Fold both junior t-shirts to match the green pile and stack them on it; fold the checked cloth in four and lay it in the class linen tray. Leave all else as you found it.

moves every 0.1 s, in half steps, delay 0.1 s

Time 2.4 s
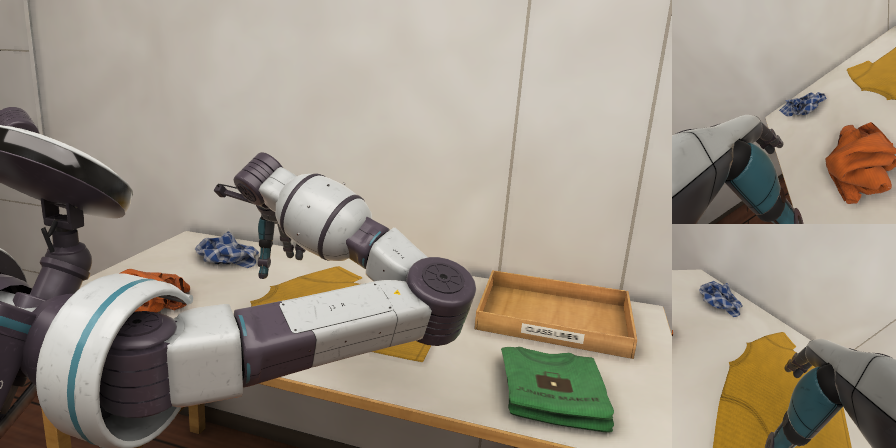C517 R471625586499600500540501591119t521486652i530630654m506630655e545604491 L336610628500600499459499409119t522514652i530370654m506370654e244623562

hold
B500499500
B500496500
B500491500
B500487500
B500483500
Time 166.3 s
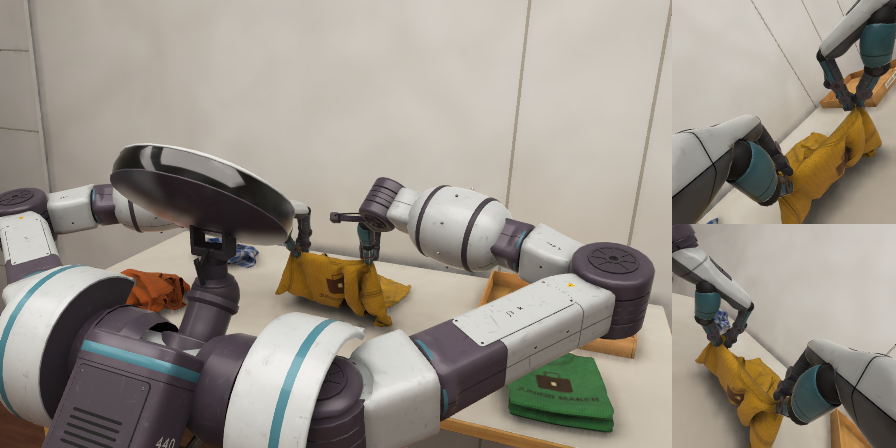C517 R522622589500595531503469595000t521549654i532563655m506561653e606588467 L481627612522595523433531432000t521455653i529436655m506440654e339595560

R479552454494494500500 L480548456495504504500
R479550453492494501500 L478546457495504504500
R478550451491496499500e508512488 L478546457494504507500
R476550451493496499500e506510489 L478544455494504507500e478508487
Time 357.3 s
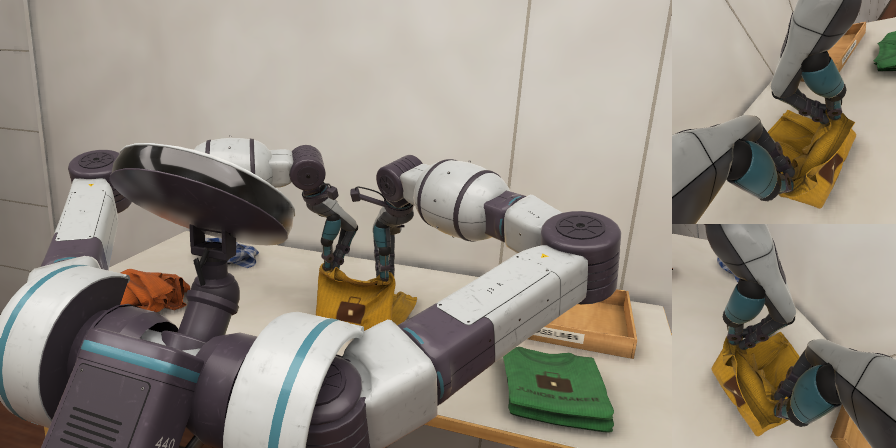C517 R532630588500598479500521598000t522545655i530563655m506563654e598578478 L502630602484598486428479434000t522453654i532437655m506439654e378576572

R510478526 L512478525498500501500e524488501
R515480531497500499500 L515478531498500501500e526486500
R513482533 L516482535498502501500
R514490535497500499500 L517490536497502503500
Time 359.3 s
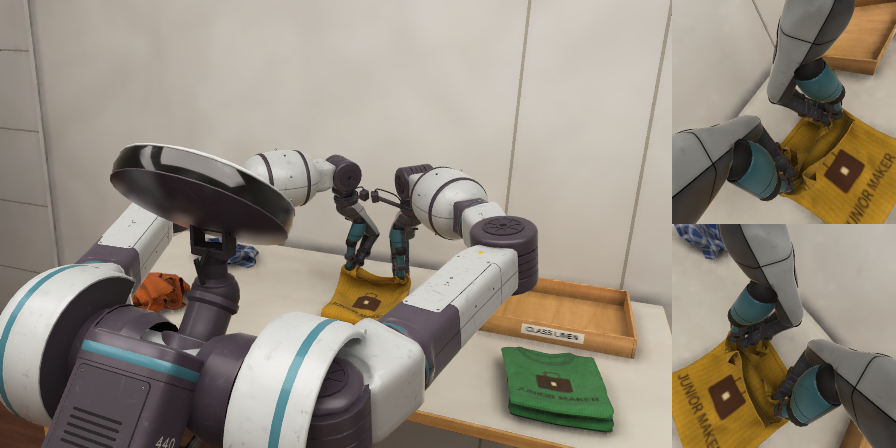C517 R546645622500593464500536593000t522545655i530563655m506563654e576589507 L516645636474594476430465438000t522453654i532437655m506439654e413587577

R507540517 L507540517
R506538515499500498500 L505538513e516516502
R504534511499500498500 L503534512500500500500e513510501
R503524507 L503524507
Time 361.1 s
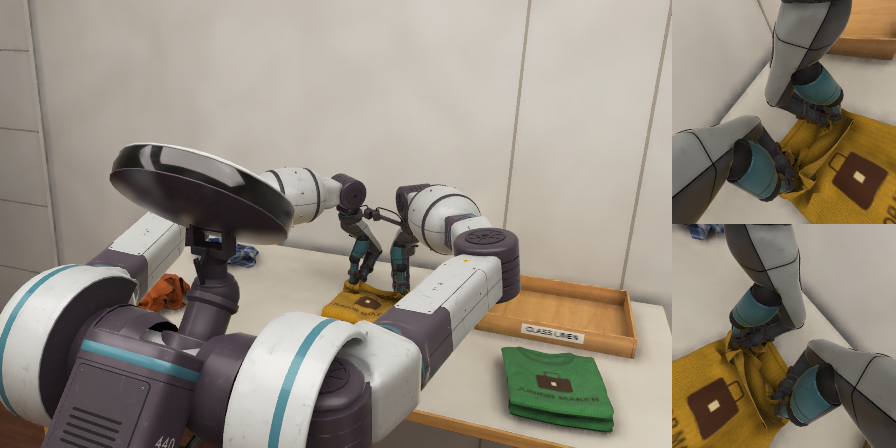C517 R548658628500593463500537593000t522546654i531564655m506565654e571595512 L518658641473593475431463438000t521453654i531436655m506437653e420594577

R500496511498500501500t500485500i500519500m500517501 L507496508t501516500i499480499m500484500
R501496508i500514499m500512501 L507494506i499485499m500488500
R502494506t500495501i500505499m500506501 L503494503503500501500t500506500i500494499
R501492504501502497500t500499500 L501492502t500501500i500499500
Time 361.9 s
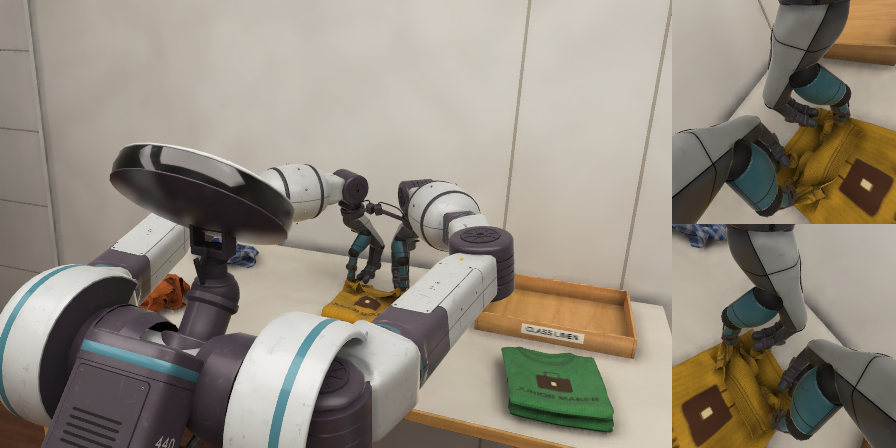C517 R549655630499593464500536593030t521532653i530583655m506583655e569595513 L520655644473593475430464438031t522468653i530417654m506416654e423594576

R503488501504500499500 L498488501
R502490499 L498490501
L500494500
hold
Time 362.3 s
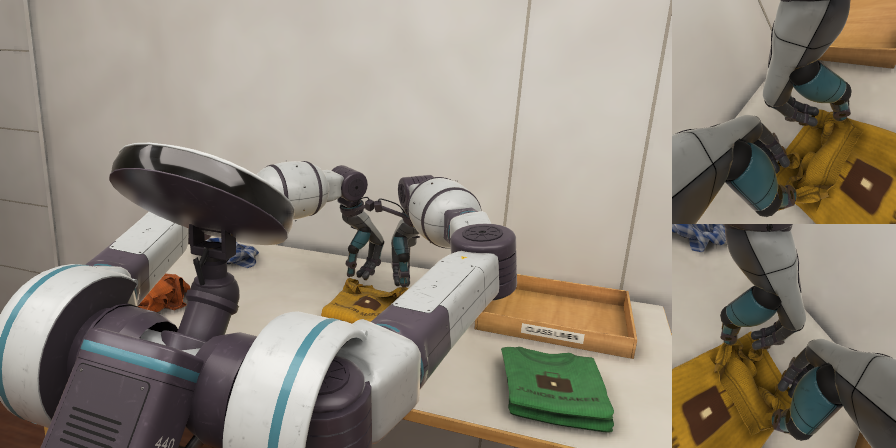C517 R549652630500594466500534594030t521532653i530583655m506583655e570594512 L520652644474594477430465438030t522468653i530417654m506416654e422592576

hold
hold
hold
hold
R501488497504502500500t500499500i500501500m500501500 L498486501505498496500t500502500i500498500m500498500
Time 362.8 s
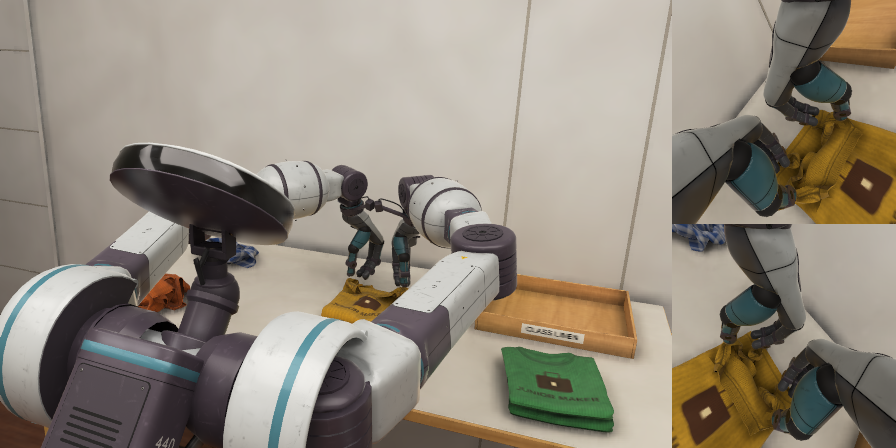C517 R549652630500594466500534594030t521532653i530583655m506583655e570594512 L520652644474594477430465438030t522468653i530417654m506416654e422592576

R503474497509502501500t500495500i500505500m500505500 L496474500508498493500t500505500i500495500m500495500
R502464495513500501500t500492500i500508500m500508500 L493466499508500488500t500509500i500491500m500492500
R500466494515498500500t500490500i500510500m500511500e531480470 L491468495512502487500t500511500i500489500m500490500e448484504
R503474492515496500500t500489500i500511500m500511500 L489478489514504486500t500512500i500489500m500489500e437484504
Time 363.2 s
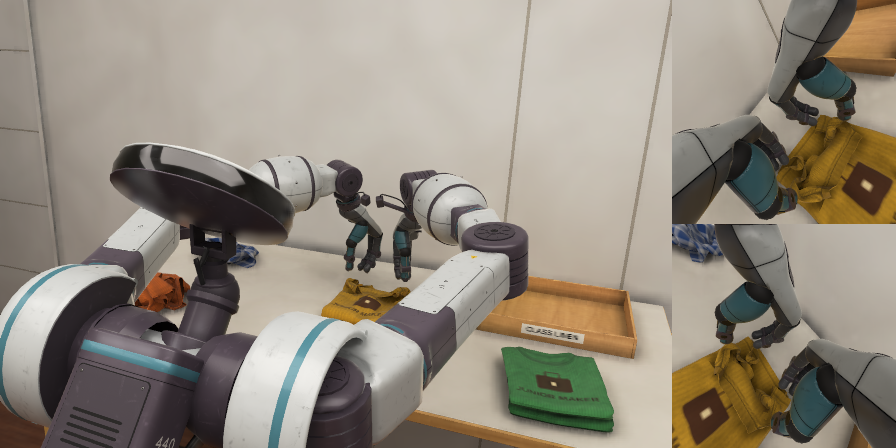C517 R549647630500596473500527596042t521527653i530589655m506589655e574592509 L519647644480596482428473436043t522474653i530410654m506410654e416590577

R503482492513492501500t500489500i500511500m500511500 L487488477514508488500t500512500i500489500m500489500e432486502
R503486490510486504500t500488500i500511500m500511500 L482494466513514490500t500511500i500489500m500489500
R500486489509480507500t500488500i500511500m500511500 L478494455513520490500t500511500i500489500m500489500
R501494487509476507500t500488500i500511500m500511500 L472498447513524490500t500511500i500489500m500488500
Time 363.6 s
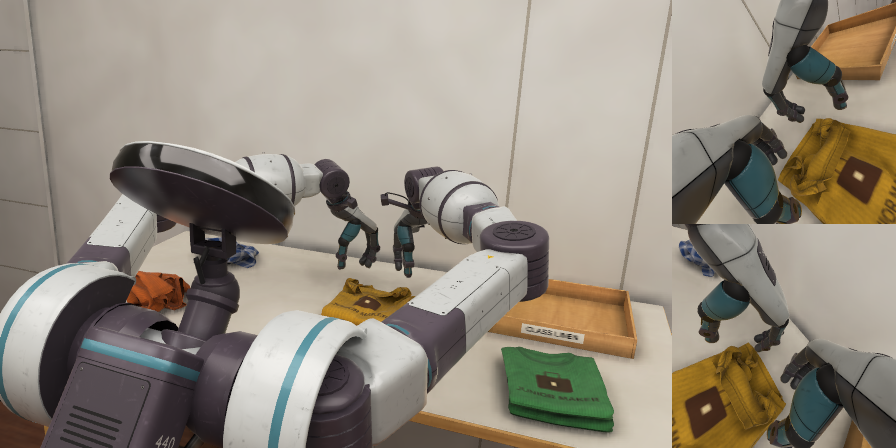C517 R550643628500598482492518598069t521513653i530603655m506603655e580589503 L516644639487599495422487439071t521488653i530396655m506396654e402587577

R500492489507474508500t500488500i500511500m500511500 L473496444513528490500t500512500i500489500m500488500e421506495
R499494487505472507500t500489500i500511500m500511500 L473498444512530493500t500510500i500491500m500491500e428504492
R498496486503472507500t500489500i500511500m500511500 L474498446511530496500t500506500e439506492
R498496486503472507500t500490500i500510500m500510500 L477496453507530497500e452508493
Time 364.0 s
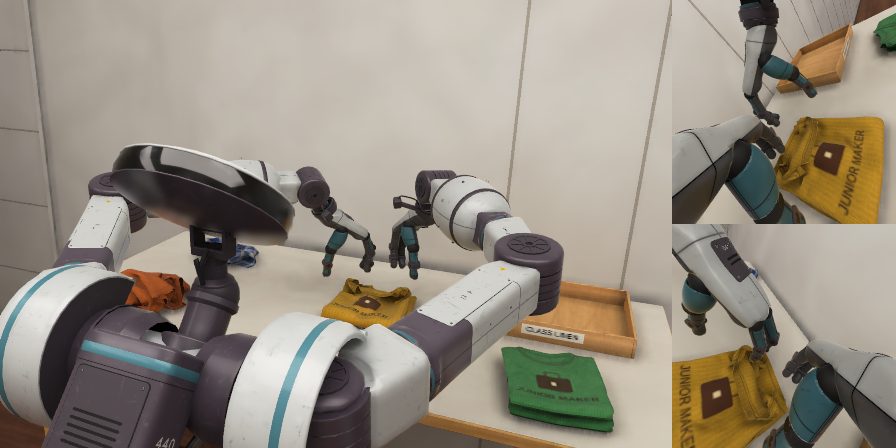C517 R550641626498599487471512595098t521499653i530618655m506617655e585594499 L511644627493599508410498456098t521501653i530383655m506383654e384588576

R497500486503472507500 L481500458506528498500
R496498491503474507500 L487500468504526500500
R492502490501476508500 L491504473504526500500
R487504490501476508500 L498506475503526501500
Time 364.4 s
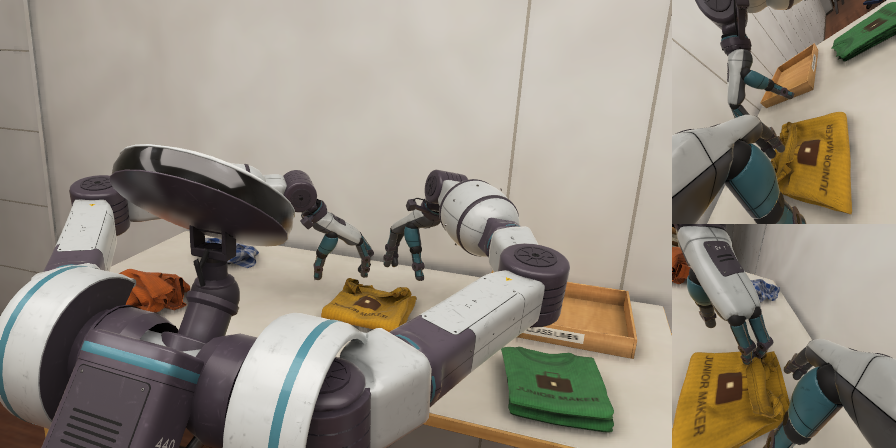C517 R549641623496599489452507587114t521491653i530626655m506625655e587598498 L508643619497599515403501476100t521502653i530382655m506382654e375590574

R481504490500476506500 L502508473503524501500
R477506492500476506500e491510510 L508508471505526502500
R474504493500474506500 L511512470504526500500
R468506496500474506500 L518514469503526501500
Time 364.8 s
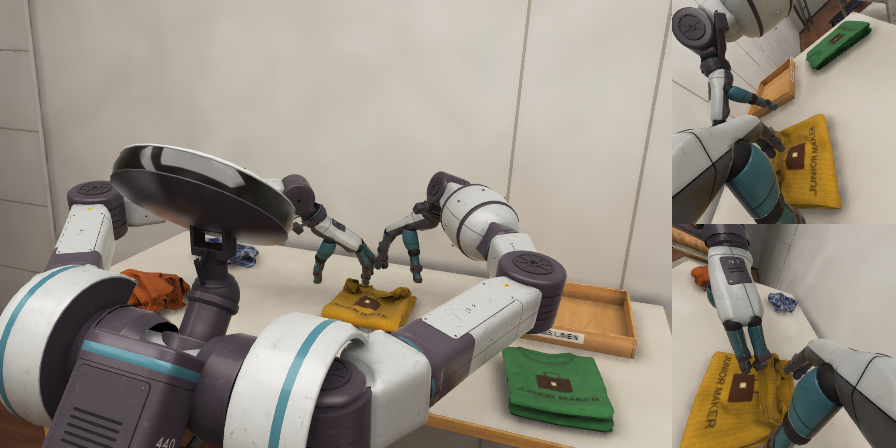C517 R544642621493599489436504577114t521490653i530626655m506625655e586602499 L509645613500598520400501496100t521502653i530382655m506382654e374593574

R464512497498474505500 L520518470503526501500e517512506
R464512497498474505500 L526518472504528499500e517514506
R461510494498474505500 L526518474504528499500e517518506
R462510496499476503500 L527518476502524499500
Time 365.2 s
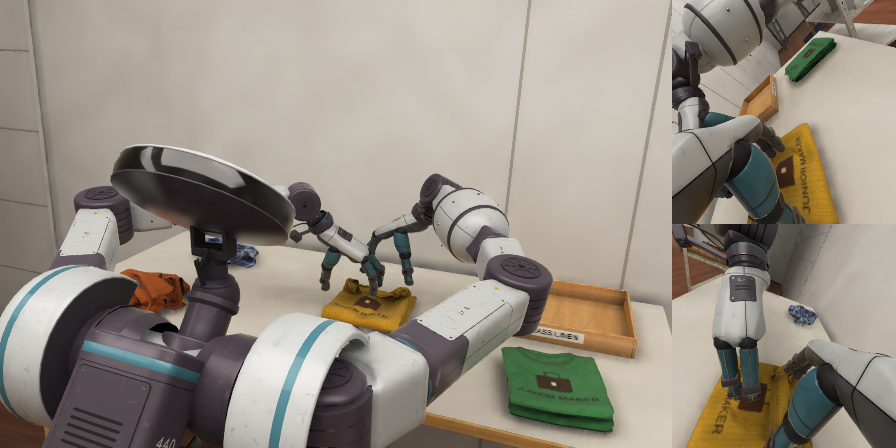C517 R536644620491599487422501563114t521490653i530626655m506625655e582606504 L514649607504597522401501516100t521502653i530382655m506382654e376596576

R464510497499478503500 L526516479502522499500
R473510498497482503500 L520512485502518499500
R482506499498488501500 L514510492500512500500
R489502500500494500500
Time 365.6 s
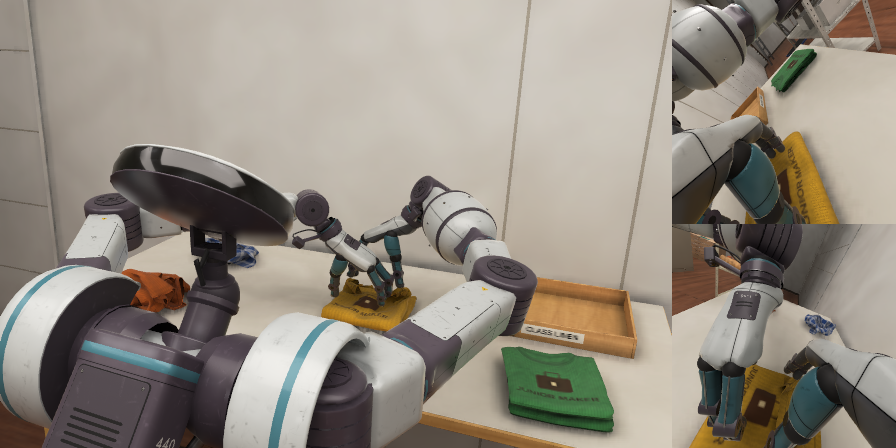C517 R530646619491598485413500550114t521490653i530626655m506625655e577608508 L519652603508597523405500531100t521502653i530382655m506382654e381600577

hold
hold
hold
R493504494498490501500t500502500m500499499 L500504496500508500500
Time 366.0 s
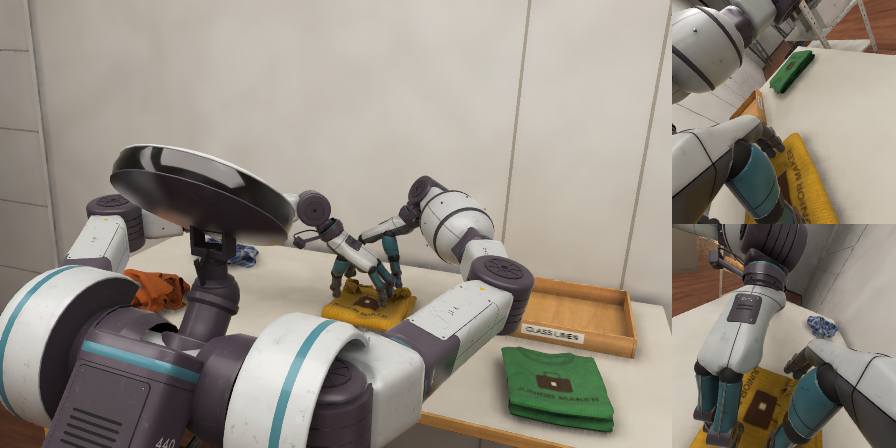C517 R529646619492599485413500549114t521490653i530626655m506625655e576608509 L519652602508597522405500532100t521502653i530382655m506382654e382601577

R487508488498478501500t500505500i500497499m500496499 L499510492502514499500
R484516487500474500500i500493500m500496500e484504513 L499516492502514499500
R488524486500478500500t500505500i500497499m500494500e489506511 L498520494500514500500
R493532488498484501500t500504500i500496500e493514503 L500522496501510502500
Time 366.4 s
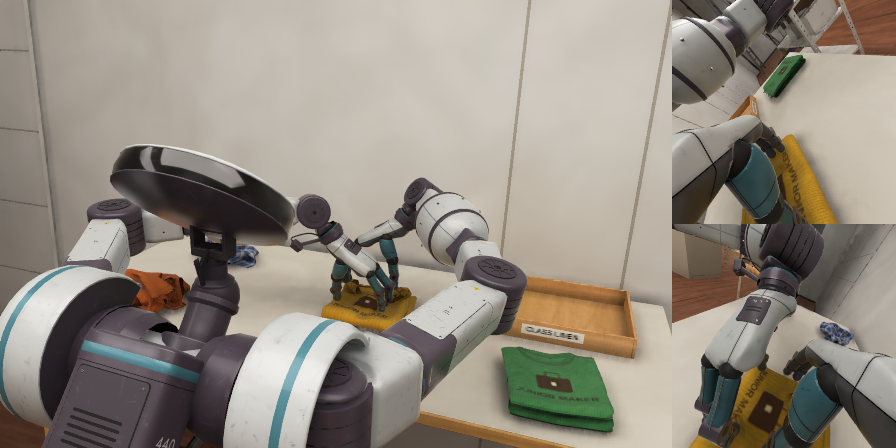C517 R526648617494598484406500535105t521495653i530620655m506621654e574609511 L519654601511597522409500541100t521502653i530382655m506382654e382603577

R494538491i500499500m500498500 L501526497501504502500
R496542495499496498500t500509501i500493501m500497500 L501528497500502500500
R499542496t500501500i500499500m500499500 L500528500e503508501
R499528498500500500500t500499500 L498516501
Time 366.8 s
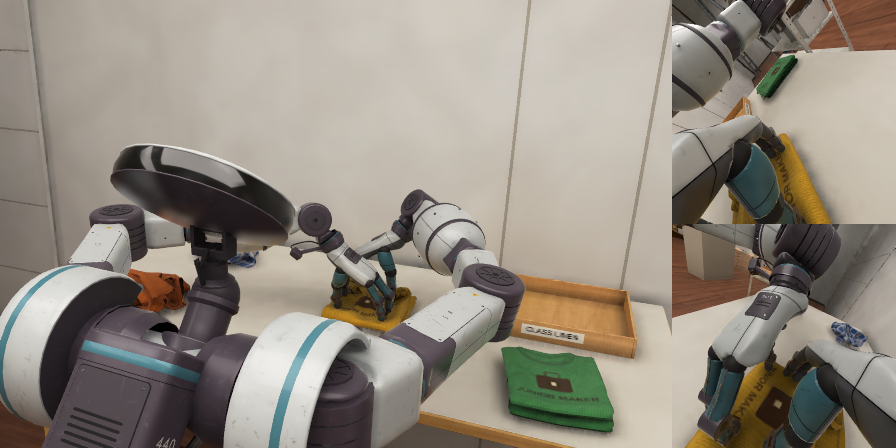C517 R525657615495598483404500529094t521502654i530616655m506617654e573613511 L519660600511597522410500544100t521502653i530382655m506382654e383606578

R500510500
L500500500
hold
hold
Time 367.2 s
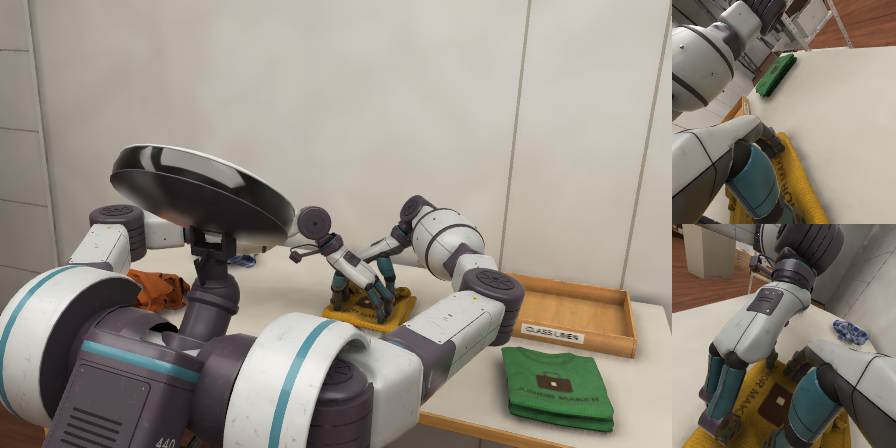C517 R525659615495598483405500530097t521499654i530617655m506617654e573615511 L519662600511597522410500544100t521502653i530382655m506382654e383607578

L500500500
hold
L500500500
L500504500
L500506500
L500506500
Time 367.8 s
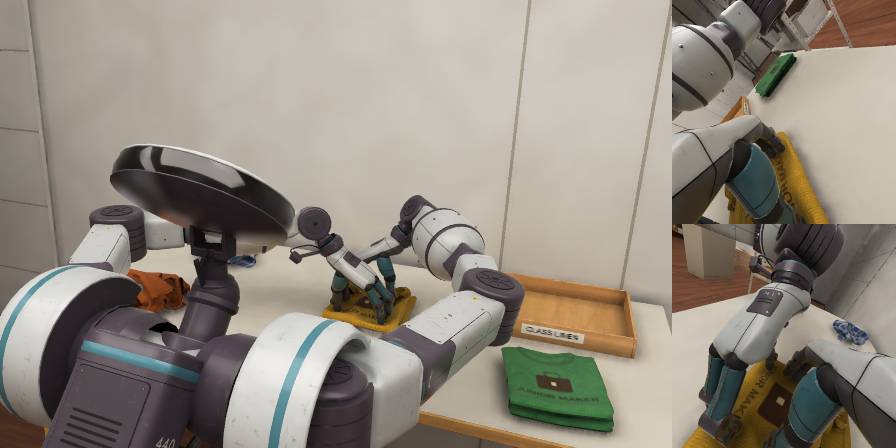C517 R525659615495598483405500530097t521499653i530617655m506617654e573615511 L519662600511597522410500544100t521502653i530382655m506382654e383607578

L500506500
L500506500
L500506500
L500506500
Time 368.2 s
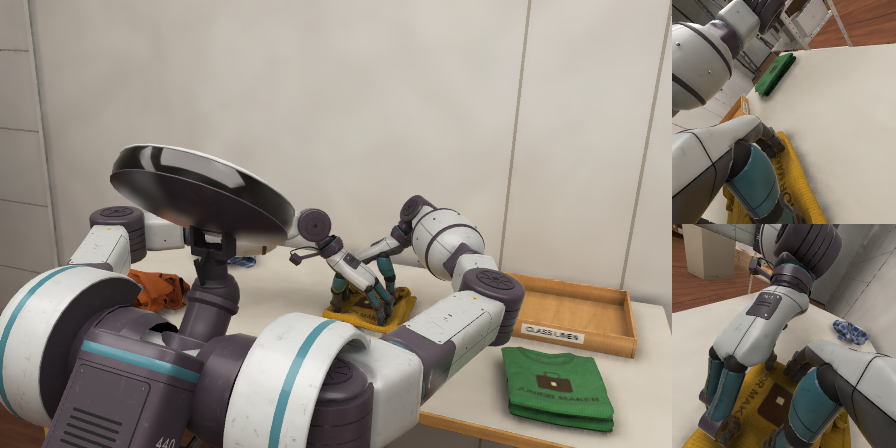C517 R525659615495598483405500530097t521499653i530617655m506617654e573615511 L519663600511597522410500544100t521502653i530382655m506382654e383607578

hold
hold
L500504500
L500506500
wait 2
R502502506502502499500
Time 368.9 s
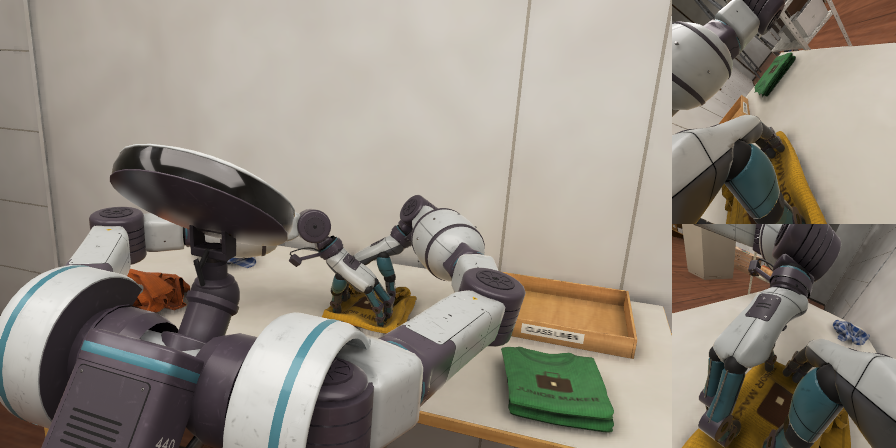C517 R525659615495598483405500530097t521499653i530617655m506617654e573615511 L519663600511597522410500544100t521502653i530382655m506382654e382608578

R504504511504502499500 L501506502
R509504518506504498500
R512504523509506496500 L500506500
R511504528512506497500
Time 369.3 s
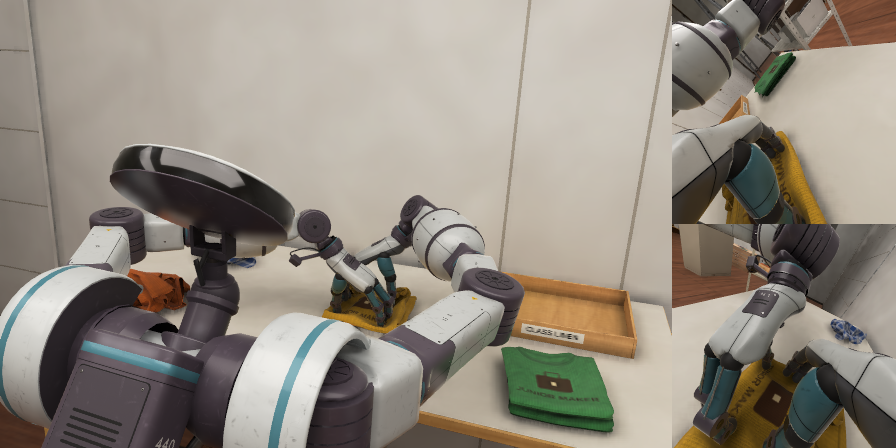C517 R526660617496599486405500531097t521499654i530617655m506617654e573615511 L519663600511597522410500544100t521502653i530382655m506382654e382608578

R513502532514506497500 Li501501500
R515500533513508495500e500490500 Lt501499500
R513498532513508495500e502488499
R513498532513508495500 L500506500
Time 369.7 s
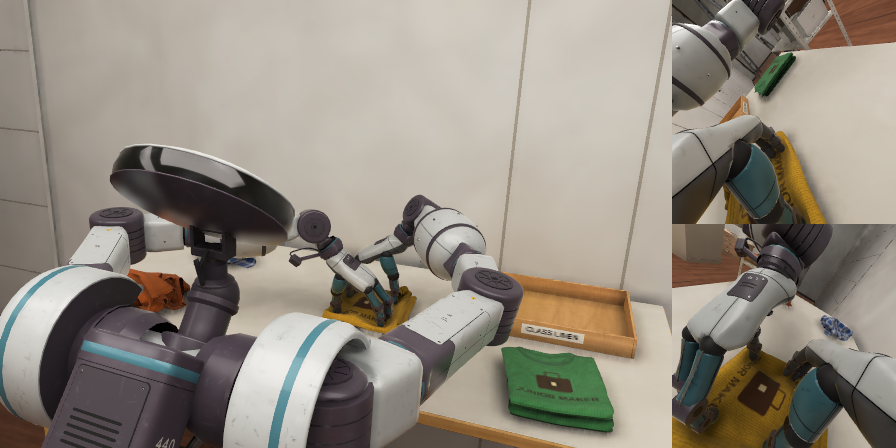C517 R529660624498600494407500536097t521499654i530617655m506617654e573615512 L519664600511597522410500544100t521502653i530382654m506382654e382608578

R513502533513506495500
R513500533513506495500 Lt501500500
R513502533512506493500
R515500533512506493500
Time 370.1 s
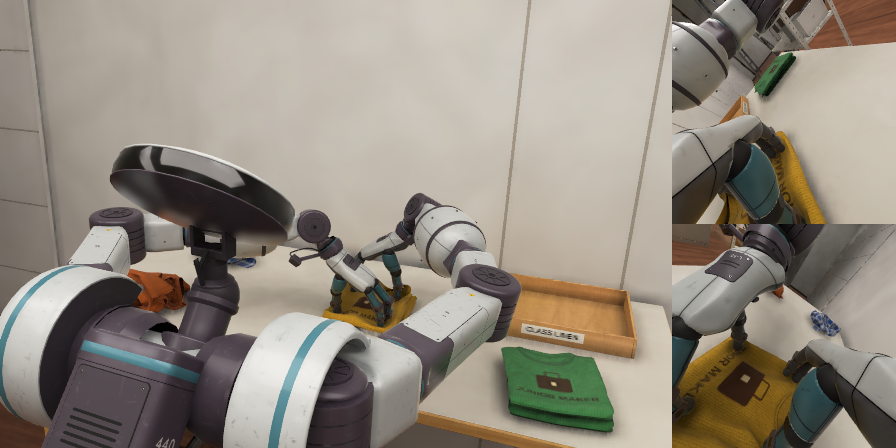C517 R532660631502600504409500541097t521499654i530617655m506617654e572614512 L519664600511597522410500544100t521502653i530382654m506382654e382608578

R513500533513506495500
R516500535513506495500
R515502537512506493500e491492506 Li500501501
R513500538512506493500e489490509
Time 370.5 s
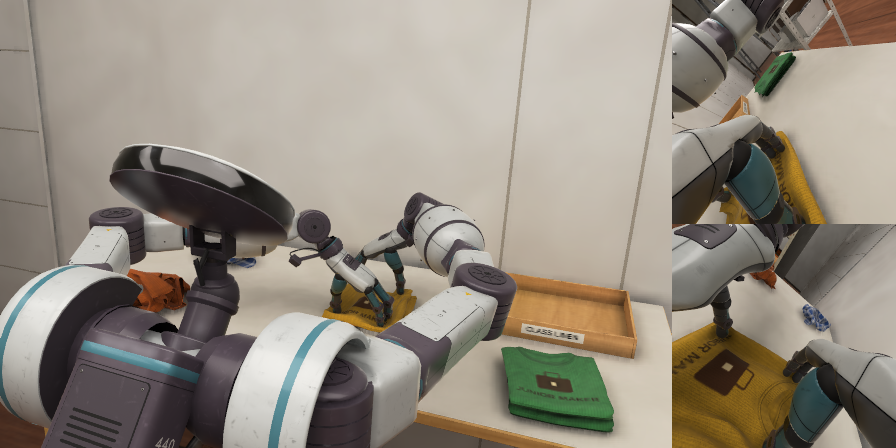C517 R535660639506599512411500545097t521499654i530617655m506617654e570614514 L519664600511597522410500544100t521502653i530382654m506382654e382608578

R512500536512504493500e488496507 Lt502499500
R513500533512504493500e491500504
R514502529510506494500e494498502
R511496522509506496500
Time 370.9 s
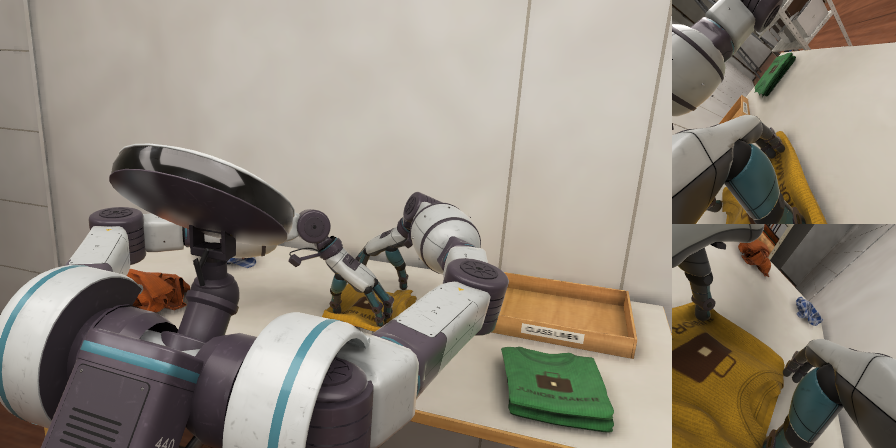C517 R538660647512597520413500549097t521499654i530617655m506617654e567612516 L519664600511597522410501544099t522502653i530382655m506382654e382608578

R509488516509506496500 Lt501500501i501501500
R511478511509506494500
R512470508507506495500 Li501501499
R513466506506506498500
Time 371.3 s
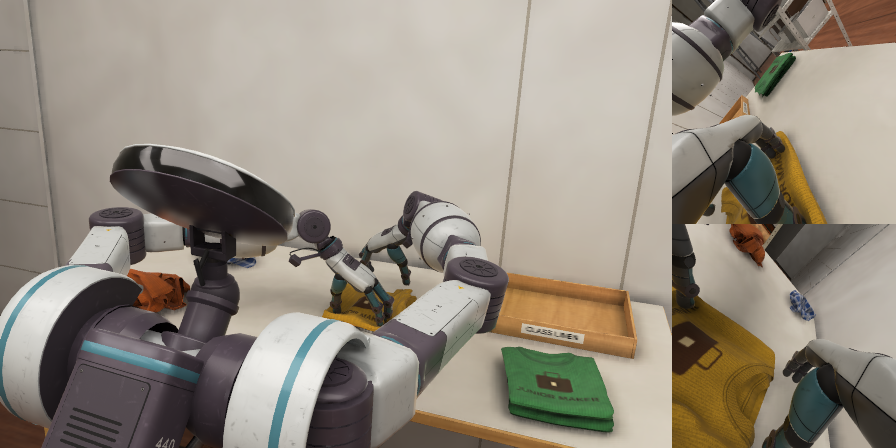C517 R541657651516595526415500553097t521499654i530617655m506617654e567611516 L519664600511597522410501544100t522502653i530382655m506382654e382608578

R512468504504504499500 L501508502m500501500
R509474501501504497500 Lt500496500i500503501m500502500
R506480498 L500506500t500495500m500503500
R504490499502502499500 Lt500496500
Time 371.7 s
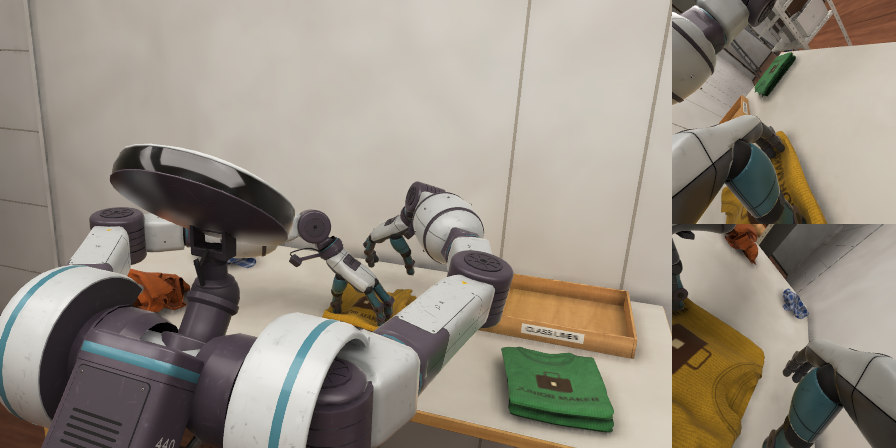C517 R543650652519594528417500556097t521499654i530617655m506617654e569608515 L519664600511597522410500544099t522502654i530382654m506383654e382608578

Lt500498500
hold
hold
Lt501500500
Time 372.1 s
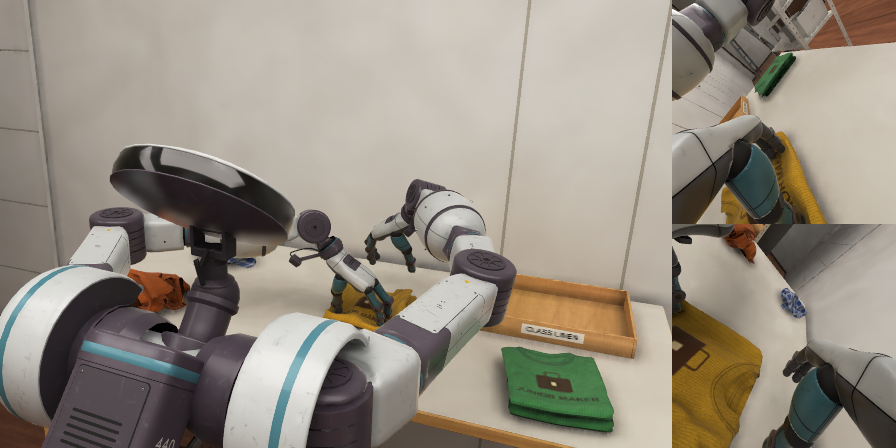C517 R544648652519594528417500556097t521499654i530617655m506617654e570607514 L519664600511597522410501544095t521500653i530383655m506384654e382608578

Li500501500
R499502503
hold
hold
R501502502
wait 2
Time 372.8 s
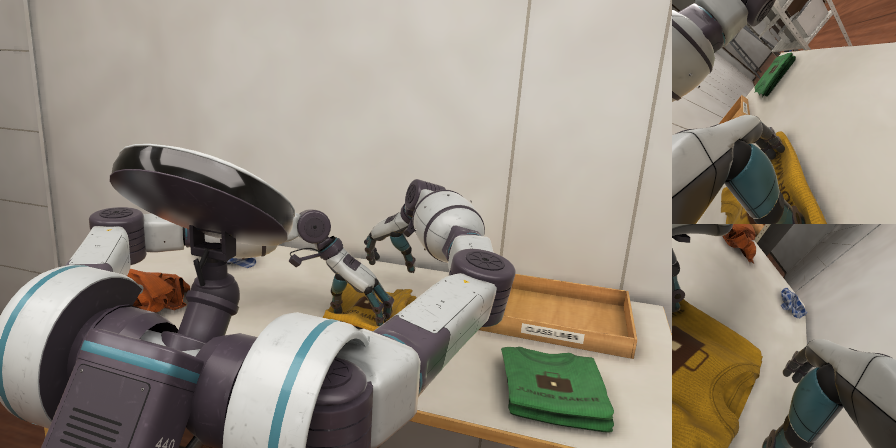C517 R544649652519594528417500556097t521499654i530617655m506617654e569607514 L519664600511597522410501544096t521500653i529383655m506384654e382608578

R503500497498498501500t500502500i500497500m500496500 L501496502t500496500i500504500m500502500
R508498493499498503500t500506500i500493500m500493500 L501484502499500503500t500489501i500508501m500504500
R513496488500500504500t500509500i500490500m500490500 L501468502499498503500t501482501i500513501m500507500
R514494486498498505500t500510500i500489500m500489500 L500458500499498503500t501481500i500513500m500508499
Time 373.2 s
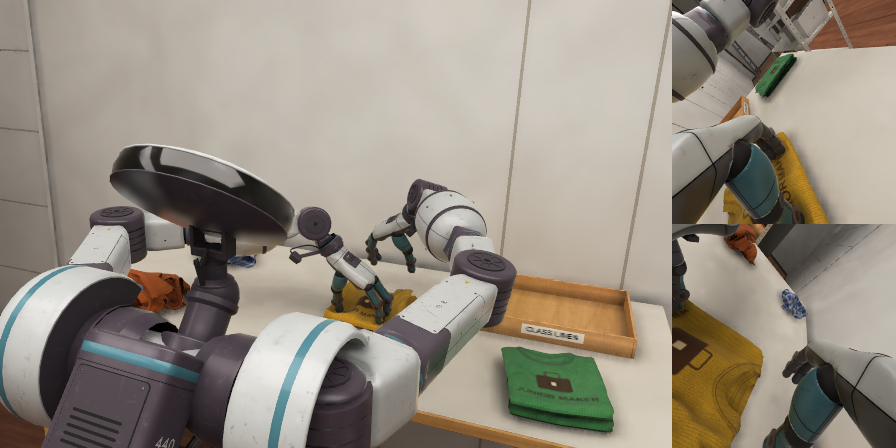C517 R545649651518594528417499556089t521503654i530613655m506612654e570607514 L519661601511597521410500544086t521494654i529388655m506387654e383607578

R516492481497498508500t500510500i500489500m500489500e513496490 L500456500499498503500t501485499i500511499m500508499e504472500
R515496479497498508500t500510500i500489500m500489500 L500464504496496501500t500488498i500510499m500509499e506474500
R516498481496498506500t500509500i500489500m500489500 L500474511496496501500t499506500i501500500m500500501
R510502487t500509500i500489500m500489500 L497490510t499506500i501501500m500501501
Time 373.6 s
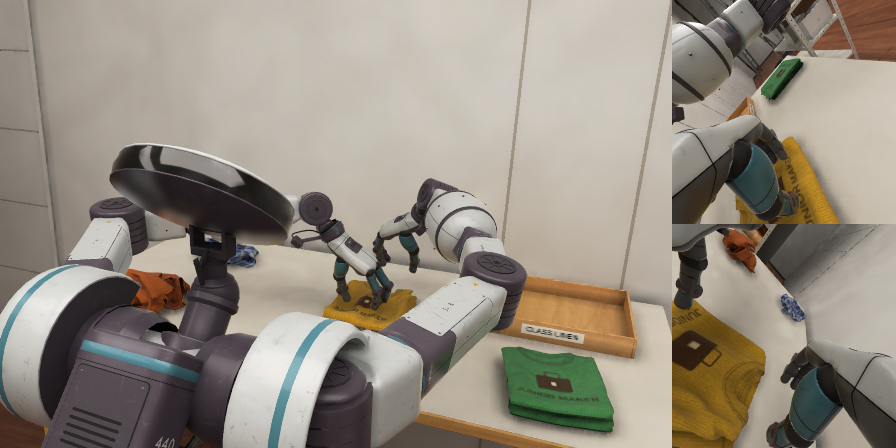C517 R548647647513596526416496555063t521515654i530599655m506598654e573607511 L519653601509598520409500542054t522475653i529403654m506398653e384602578

Rt500509500i500494500m500494500 L498498505t499503500i500503500m500504501
Rt500509500i500495500m500495500 Lt500494500i500508500m500509500
Rt500500499i500498500m500499500 Lt500490500i500510500m500511500
Rt500504499i500493499m500496500 Lt500496500i500505500m500511500
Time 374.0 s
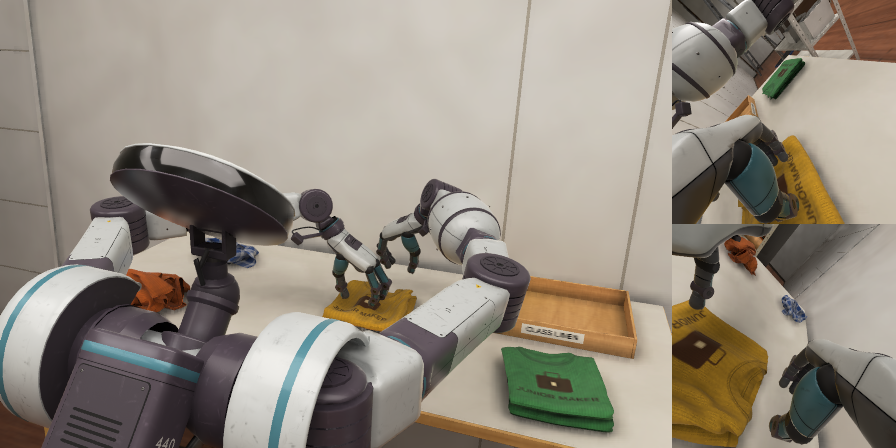C517 R549647646512596525416496554044t521525654i530590655m506589654e575608510 L519652602508598520409499541052t521478653i530407655m506402654e384602578

Rt500501500i500498500m500498500 Lt500497500i500504500m500505500
Rt500504500 Lt500498500i500502500m500505500
Rt500504500i500498500m500499500 Lt500495499i500505499m500501499
R501500497t500501500i500501500m500500501 L499498503t500501500i500501500m500501500
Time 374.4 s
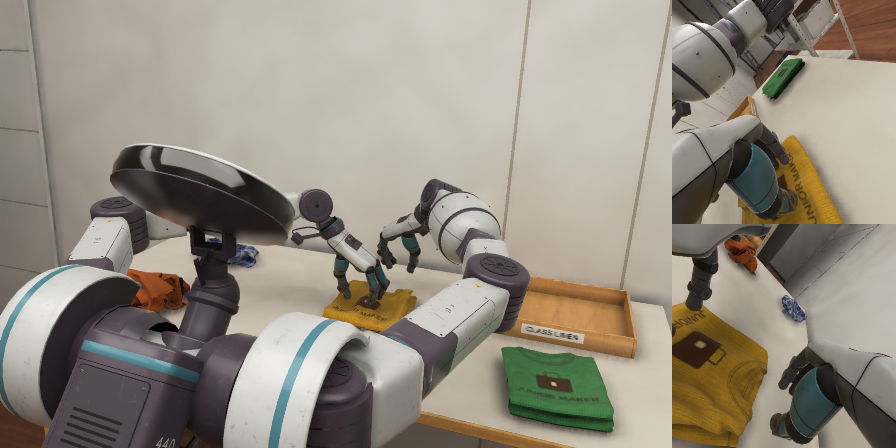C517 R549648646512596525416496554039t522527653i530587655m506587654e574608510 L519652602508598520409499542041t521473653i530412655m506411654e384602578

R507500491499500503500t500502500i500499500m500499500 L495492519497498499500t500499500
R515498483496498506500t500500501i500502500m500501500 L490484539496496500500t500494499i500503500m500502500
R520498475492496507500t499500500i500501500 L486480557493494499500t500499500i500499500m500501500
R522500470491496510500t500499500m500501500 L485478571493492499500i500499500m500501500
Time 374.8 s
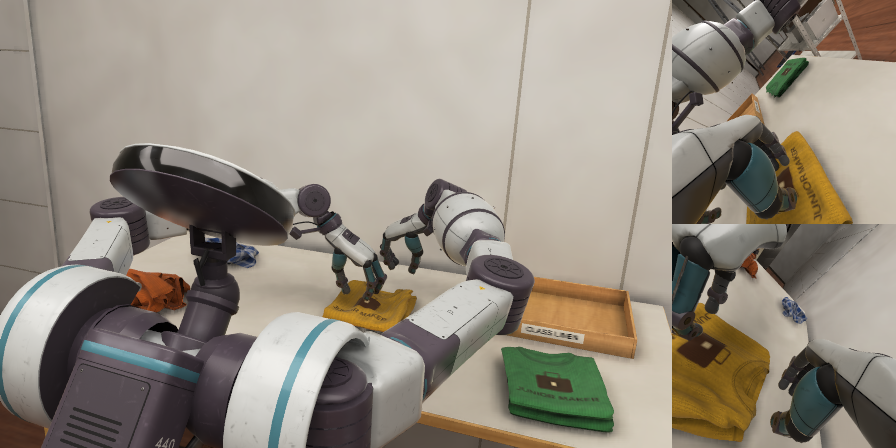C517 R550647643509597523416495554037t522529653i530587654m506587654e576608509 L517649608509598518408501540035t522469653i530415654m506412654e384602578

R522500470491496510500 L487484574493492499500e516498502
R518502469493496509500 L490488573490494497500e520500503
R511500470493494509500 L492494572490496497500e527508502
R508502473493494509500t500501500 L495500573492496497500e534514504
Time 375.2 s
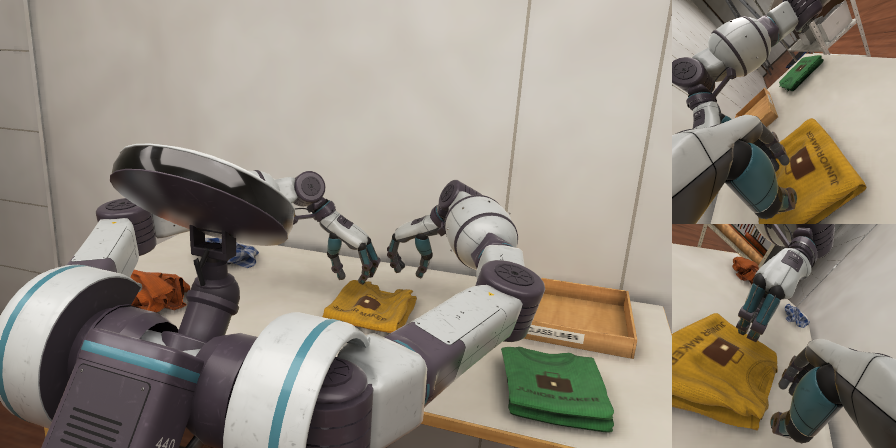C517 R554647636502598518414492551039t521528653i530587654m506588655e580610506 L514646623510599511406505535038t521471653i530413654m506412654e387603578

R503500475494494511500 L499502574491498495500e545514505
R498510475492492512500 L502510575490500496500e557518503
R497520475493490509500 L505524571490500497500e565520502
R496530480495492509500 L506538564492500497500e565524500
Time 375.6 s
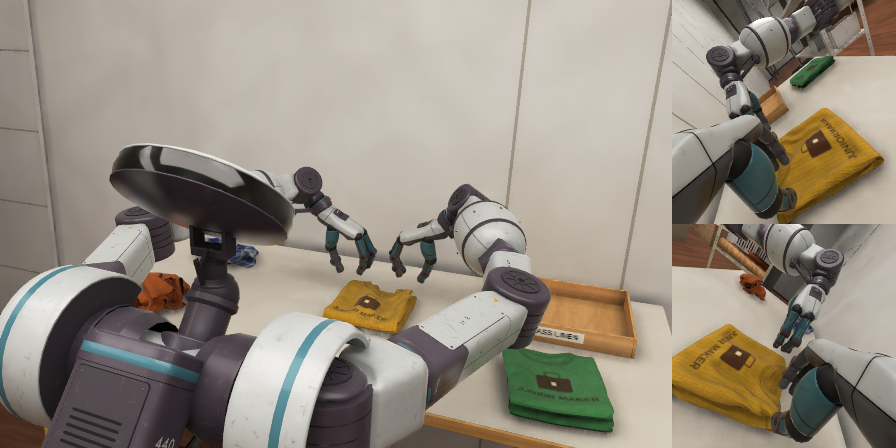C517 R554648630493599513412488547038t521529653i530587654m506588655e582612504 L514647639514599503407512534038t521471653i530413654m506412654e397607579

R497538488 L505544539e540524499
R500534496498498501500 L503538514e513518499
R499520498 L500520500
hold
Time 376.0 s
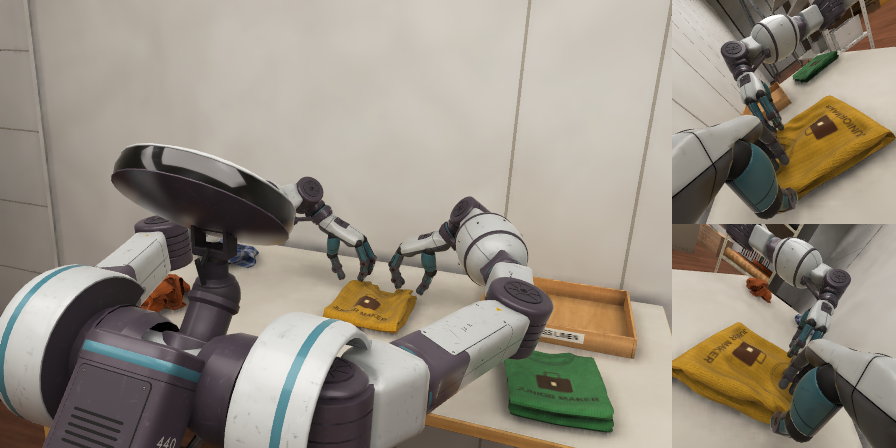C517 R554656627490599511411486544038t521529653i530587654m506588655e583617503 L515656646515599500407514533038t521471653i530413654m506412654e407612579

hold
R500500500 L500500500500500500500
R500504500 L500502500
R500510500 L500510500
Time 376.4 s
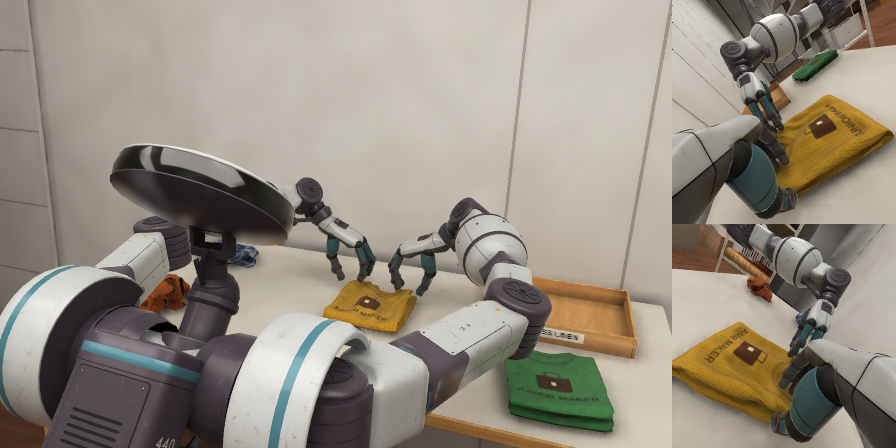C517 R554656627490599511411486544038t521529653i530587654m506588655e582617503 L515656646515599500407514533038t521471653i530413654m506412654e406612579

R500518500 L500518500
R500522500 L500522500
R500522500 L500522500
R500522500 L500522500
